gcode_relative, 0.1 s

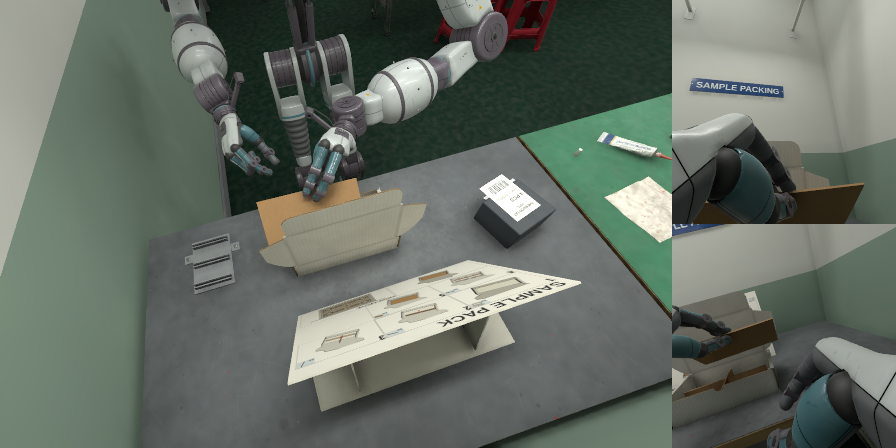R 296 -204 874, 48 60 -63, 85 -49 18, 15, tips 22 34 154, 23 82 155, 9 55 92. L 490 -118 968, 64 -65 -41, -59 -8 -80, 0, tips 21 -47 153, 29 -65 155, 5 -66 154. Base. Camera 888 -137 1489, -50 8 -86, 28 96 -8

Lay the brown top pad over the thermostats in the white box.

T2 G91 G1 X-0.3 Y11.9 Z-6.3 A0.3 B-2.5 C0.1 S0.1
